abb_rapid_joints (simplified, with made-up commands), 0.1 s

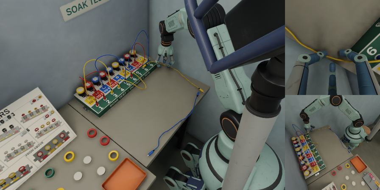R joints 29 36 82 7 53 -38, 484 -281 19, 1 0 -100, 100 8 1, 37, tips 0 -25 147, 25 15 148, -23 13 147. Torso joints 169. Base. Camera -1 489 781, 43 -49 -76, -77 -64 -3
MoveAbsJ [29.3,36.0,81.6,6.9,52.5,-37.7], v10, fine, tool0;
g_MoveTo 37.3;
Set_thumb [0.0,-24.5,147.0];
Set_index [24.8,15.0,148.4];
Set_middle [-22.9,13.3,146.5];
Set_torso [168.6];
Set_base [0.0,0.0,0.0];

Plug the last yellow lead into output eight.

MoveAbsJ [29.3,36.4,81.6,6.8,52.1,-35.3], v30, fine, tool0;
g_MoveTo 35.8;
Set_thumb [0.0,-24.5,147.1];
Set_index [19.3,17.5,145.3];
Set_middle [-23.3,13.5,146.5];
Set_base [0.1,0.0,0.0];
